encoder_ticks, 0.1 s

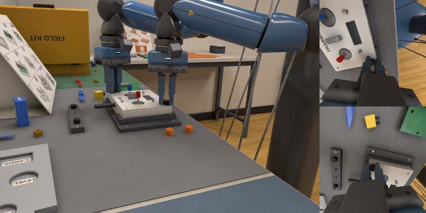R joints -15 10 92 0 -102 75, 481 -107 61, 0 0 -100, -86 -50 0, 14. L joints -33 -4 108 0 -104 -75, 358 34 61, 0 0 -100, -95 31 0, 15. Torso joints 765. Base. Camera 543 634 238, -26 -92 -30, -96 26 3
1874,2157,3098,2047,890,2901,14,1673,2007,3273,2049,865,1196,15,765,0,0,2048

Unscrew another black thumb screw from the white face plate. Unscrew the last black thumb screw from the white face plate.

1874,2159,3096,2047,890,2599,7,1675,2007,3274,2048,866,1501,8,765,0,0,2048
